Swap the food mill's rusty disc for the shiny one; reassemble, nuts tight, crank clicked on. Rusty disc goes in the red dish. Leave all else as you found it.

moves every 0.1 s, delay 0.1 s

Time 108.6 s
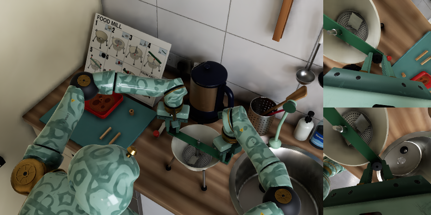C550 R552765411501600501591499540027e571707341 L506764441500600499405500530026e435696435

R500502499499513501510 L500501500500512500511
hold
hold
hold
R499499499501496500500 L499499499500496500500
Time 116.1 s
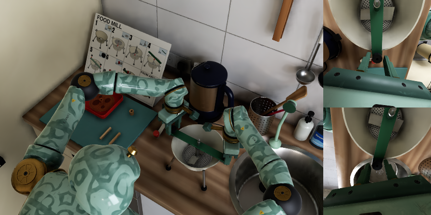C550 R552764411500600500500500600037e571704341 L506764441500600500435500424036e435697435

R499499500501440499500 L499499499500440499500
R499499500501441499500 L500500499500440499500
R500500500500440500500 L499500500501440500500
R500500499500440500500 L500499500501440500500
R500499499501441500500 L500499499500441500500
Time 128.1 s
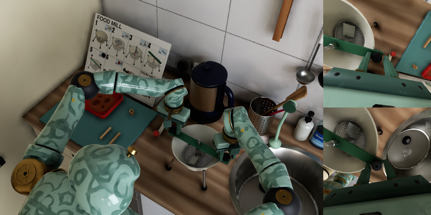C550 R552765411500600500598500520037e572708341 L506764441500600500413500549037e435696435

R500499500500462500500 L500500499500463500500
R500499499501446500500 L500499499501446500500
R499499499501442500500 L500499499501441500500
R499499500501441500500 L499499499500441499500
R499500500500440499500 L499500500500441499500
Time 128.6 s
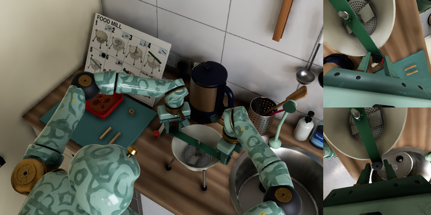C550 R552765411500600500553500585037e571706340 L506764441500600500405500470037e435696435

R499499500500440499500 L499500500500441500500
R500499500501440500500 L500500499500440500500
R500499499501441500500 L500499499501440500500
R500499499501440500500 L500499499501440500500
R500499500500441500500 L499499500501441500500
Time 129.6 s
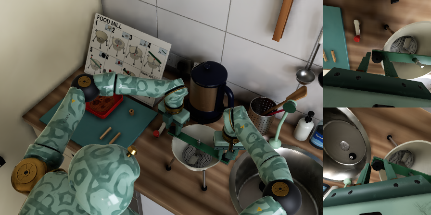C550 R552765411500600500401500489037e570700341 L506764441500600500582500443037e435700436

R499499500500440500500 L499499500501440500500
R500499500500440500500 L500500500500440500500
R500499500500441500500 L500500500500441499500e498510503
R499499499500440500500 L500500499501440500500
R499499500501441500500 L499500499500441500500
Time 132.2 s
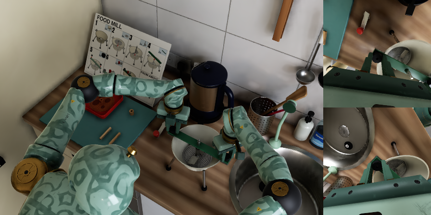C550 R552765411500600500404500471026e570699341 L506764441500600500591500459026e434701436

R500500500500560501500e501501499 L500499500500560500500
R500500500500560501500 L500499500500560500500
R500500500500561500500 L500499500500560500500
R500500500499560500500 L500499500500560500500
R500500500499559501500 L500499500500559500500
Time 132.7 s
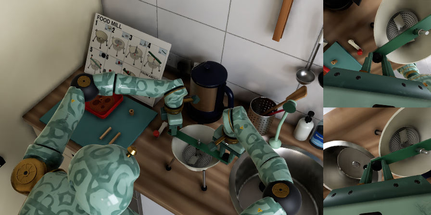C550 R552765411500600500433500575026e570701341 L506764441500600500502500400026e434699436

R501500500500560500500 L500499499499560501500
R501500499499560500500 L500499499499560501500
R501500499499559500500 L500499499500558500500
R501500499499553500500 L500499499500552500500
R500500499499545500500 L499499499500545501500
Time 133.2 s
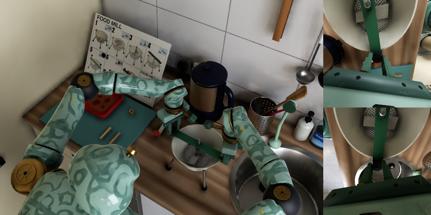C550 R552765411500600500535500594026e571704341 L506764441500600500412500452026e435697435

R499500499500537500500 L499499499500537501500
R499500500500530500500 L500500500499530500500
R500500500500523500500 L500500500499524500500
R500500500500518500500 L500500500500518500500
R500500499500513500500 L500500499500513500500
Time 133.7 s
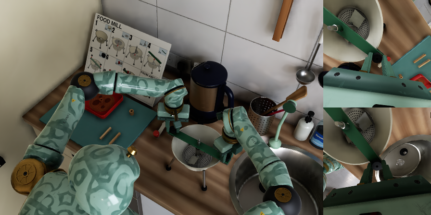C550 R552765411500600500584500554025e571706341 L506764441500600500401500515026e435696435

R500500499500509500500 L499500499500508500500
R500500500500506500500 L499500499500504500500
hold
hold
R500500500500508500500 L500499499500509500500
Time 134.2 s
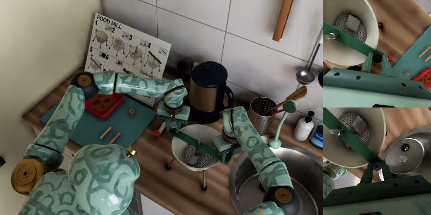C550 R552765411500600500590500543025e571706341 L506764441500600500404500527025e435696435

R500500500500514500500 L500499499500517500500
R500500500500515500500 L500499500500518500500
R500500499500513500500 L500499500500516500500
R500500500500510500500 L499499499500513500500
R500500500500509500500 L499499499500510501500
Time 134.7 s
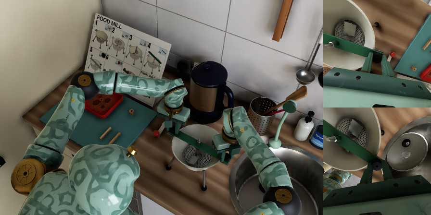C550 R552765411500600500596500527025e572707341 L506764441500600500412500547025e435696435

R500500500500507500500 L499500499500508501500
R501500500500506500500 L499500499500506500500
L499500499500505500500
hold
hold
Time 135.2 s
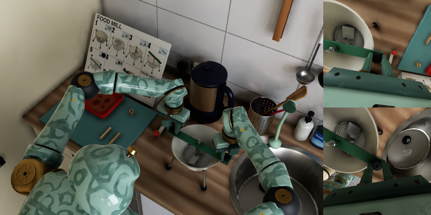C550 R552765411500600500598500519025e571707341 L506764441500600500417500556025e435696435

R501500500500502500515 L499500499500502501515
hold
hold
L499499499500501500500
R499497499 L499497499
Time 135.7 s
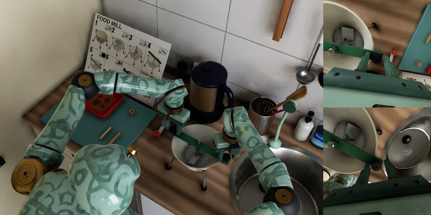C550 R552765411500600500598500518040e572708341 L506764441500600500418500557040e435696435

R499486499500499500500 L500486500
R501476498500495500503 L500475501500496500500
R508474492501479500500 L497474504498481501500
R516479485501463500504 L496480509497465501500
R520484482500454500500 L496489512496456501500
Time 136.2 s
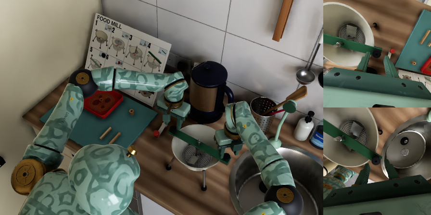C550 R554757409500600500595500531043e572703339 L506756442499600499412500547040e435692434

R520485481500451500504 L496496513495453501500
R520485481500450500500 L495499514495451500500
R520485481500450499504 L495500514496450499500
R520485481500451499500 L496500514496451498500
R520485481500450500503 L497500515496450497500
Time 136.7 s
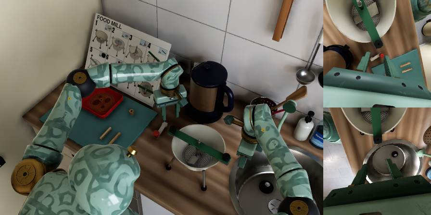C550 R565749399500600500535500594055e576696327 L504753449504600491408500462040e432694435

R520486482500452500500 L497499515497450496500
R518487483501456499500 L497500515498451496500
R514490486500465499500 L497499516499451496500
R510493490500476500500 L496499517499451495500
R505496495500487500500 L496499518500450495500
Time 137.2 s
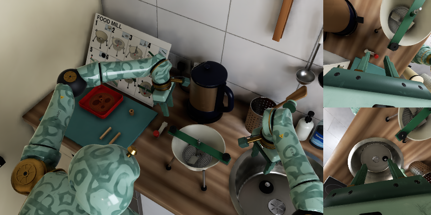C550 R575742390500600500455500589058e578691318 L502753458518598495475500403040e423697439

L495500518501450495500
L495501518503450495500
L494506517503453496497
L495522514503460497500
L496539511502470498500
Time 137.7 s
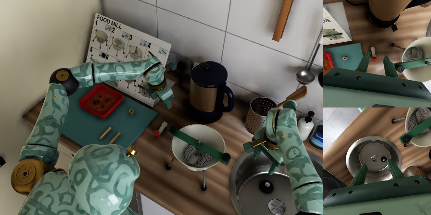C550 R576741389500600500445500583058e578690317 L500754468522596517562500422037e418697440

L497547506501483498500
L498547502501494499500
L499539499501499500500
L500528498
L500515499
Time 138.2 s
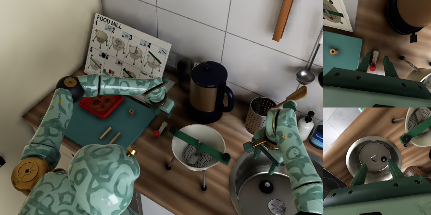C550 R576741389500600500445500584058e578690317 L498777471517595525582500443037e420708442

hold
hold
hold
L500513499
L500526500501500499500
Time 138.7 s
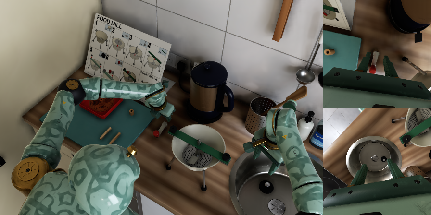C550 R576741389500600500445500584058e578690317 L499781471518595525582500443037e420710442

L499528500502500499500
R500499500 L499521500
L500511499
L499504499
hold
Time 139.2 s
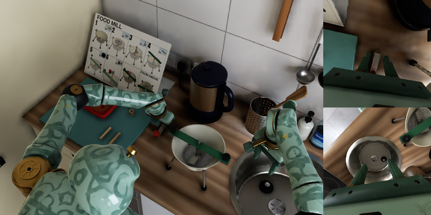C550 R576741389500600500445500584058e578690317 L499793471518595527582500443037e421717442

hold
hold
L500499499500500500463
hold
hold
L500500500
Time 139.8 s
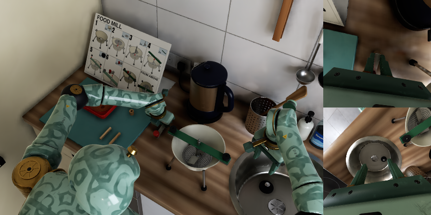C550 R576741389500600500445500584058e578690317 L499793471518595527582500443016e421717442

hold
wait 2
L500485500
L500469500e497479500
L499456499
L500449499
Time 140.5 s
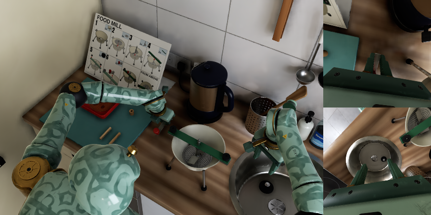C550 R576741389500600500445500584058e578690317 L499786471519594527582500443017e420713442

L500444499
L501443498
L506445492498500501500
L513448482496500502500
L523462466494500504500
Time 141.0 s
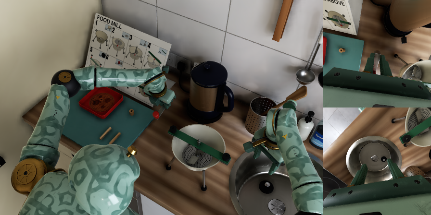C550 R576741389500600500445500584058e578690317 L499758470518595526582500443017e419698440

L532475452492499506500
L538486445491499507500
L539491443490500507500
L537494444490500506500
L535494446491499506500
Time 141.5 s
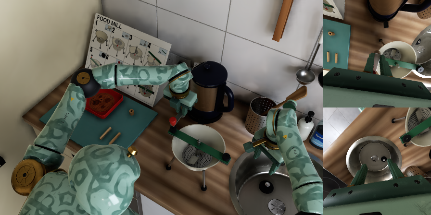C550 R576741389500600500445500584058e578690317 L516745445508599512583500444017e440690430

L528495457493500505500
L520496470495500503500
L509498485
L502499495
hold
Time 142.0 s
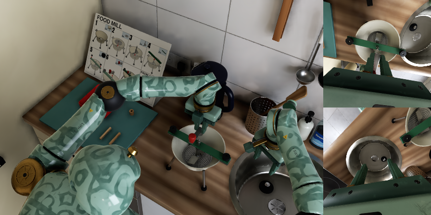C550 R576741389500600500445500584058e578690317 L529743425500600500583500444017e457690418

hold
L500511500499501500500
L500522500
L500524501
L500519500
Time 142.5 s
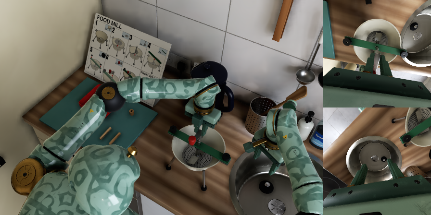C550 R576741389500600500445500584058e578690317 L530748425500600499582500443017e457693420

L499514500
L499511500
L499507499
hold
hold
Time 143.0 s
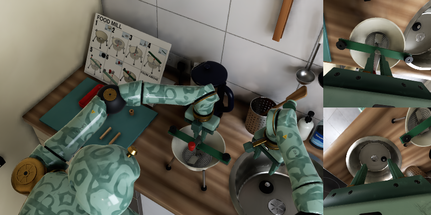C550 R576741389500600500445500584058e578690317 L530756426500600500582500443017e457697421

hold
L500505500
L500509500
L499513500
L500516500
L500515500
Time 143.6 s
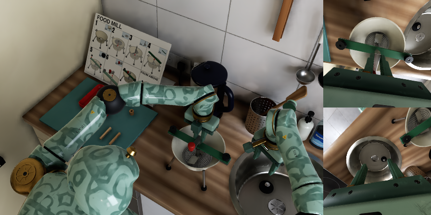C550 R576741389500600500445500584058e578690317 L529756426501600500582499443017e457697422

hold
L500509500
L500503500
L500497500
L499492500
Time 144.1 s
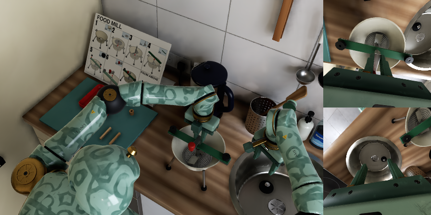C550 R576742389500600500445500584058e578691317 L530756426500600500582499443017e457697422

L499491499
hold
hold
hold
L500504500
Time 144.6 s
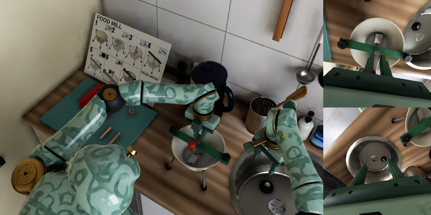C550 R576741389500600500445500584058e578690317 L530754426500600499582500443017e457696421

L499508499
hold
L499501500500500500523
hold
hold
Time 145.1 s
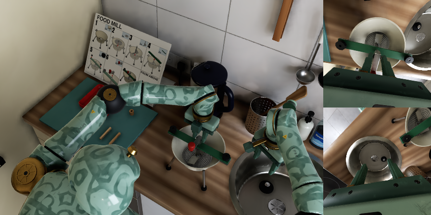C550 R576741389500600500445500584058e578690317 L529756426500600500582500443039e457697422

hold
L500497499
L500487499
L499476500
L493466503
L484461508500500500506
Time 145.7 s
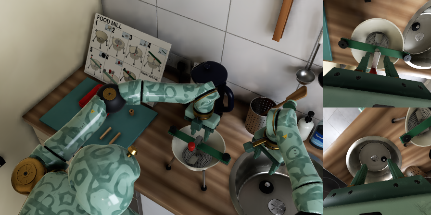C550 R576741389500600500445500584058e578690317 L529751426500600500582500443040e457695421

L469473518
L455490526500500500504
L447498531
L445500531500500501504
L446500529
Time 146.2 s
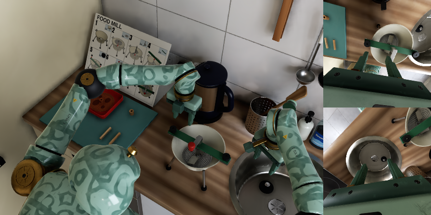C550 R576741389500600500445500584058e578690317 L512740436501600500582499443050e439686429

L447500529499500501504
L449500529
L453500527
L462501521
L474501513
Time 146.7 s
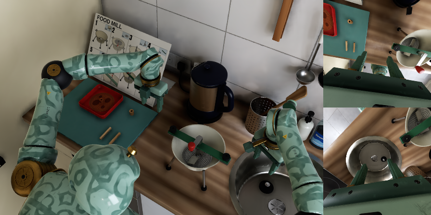C550 R576741389500600500445500584058e578690317 L484740452501600500582499443058e413686436

L487500506
L496500502501500501503
hold
L500500500500500500500
hold
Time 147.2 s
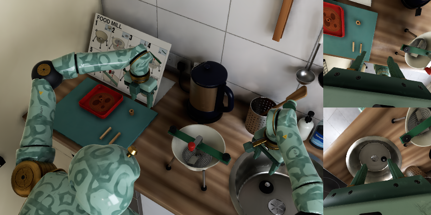C550 R576741389500600500445500584058e578690317 L478740456500600500582500443061e407686437

hold
L500499499
hold
hold
hold
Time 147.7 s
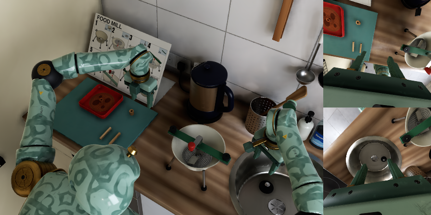C550 R576741389500600500445500584058e578690317 L478740456500600500582500443061e408686437

hold
hold
hold
hold
hold
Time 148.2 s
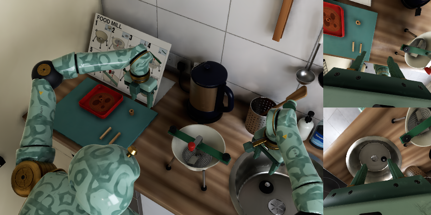C550 R576741389500600500445500584058e578690317 L478740456500600500582500443061e408686437

done
